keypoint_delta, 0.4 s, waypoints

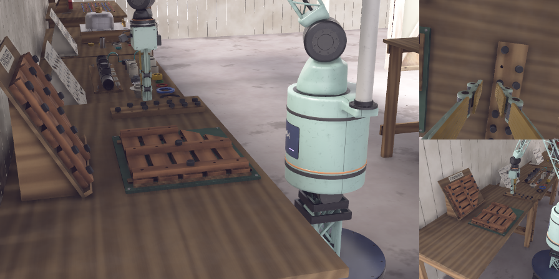R -236 518 2013, 0 100 -2, -23 2 97, 35. Base. Camera 613, 0 33 94, 100 1 0

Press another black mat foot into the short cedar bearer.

R491515526498501505498499505 B500500500
